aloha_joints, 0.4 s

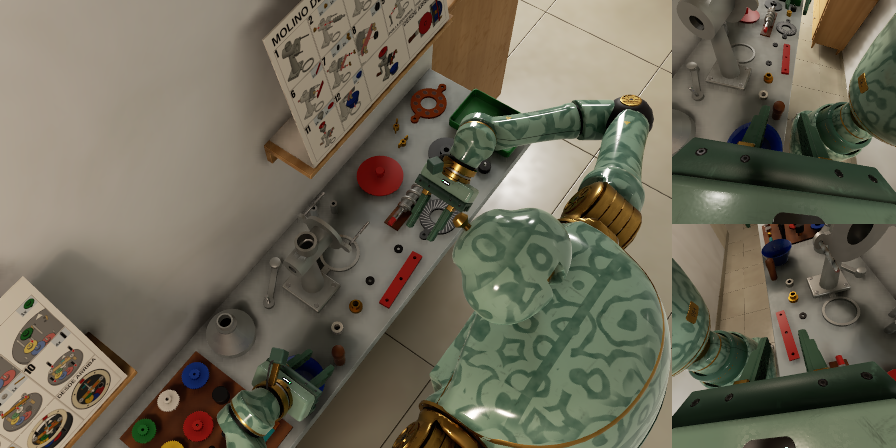R joints 35 69 -38 128 -91 63 -69, 376 -164 917, 3 80 -61, 100 -3 0, 40. L joints 34 74 -34 129 -84 65 -75, 367 183 934, 0 -80 -61, -100 0 0, 40. Torso joints 268. Base. Camera -12 465 2315, 34 -34 -88, -79 -61 -7
[0.589, 1.296, -0.600, 2.247, -1.462, 1.141, -1.303, 0.36, 0.608, 1.211, -0.655, 2.241, -1.580, 1.105, -1.200, 0.36, 0.268, 0.000, 0.000, 0.000]

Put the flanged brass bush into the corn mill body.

[0.588, 1.296, -0.600, 2.246, -1.461, 1.141, -1.304, 0.36, 0.561, 0.939, -0.798, 2.237, -2.004, 0.891, -0.779, 0.23, 0.268, 0.000, 0.000, 0.000]
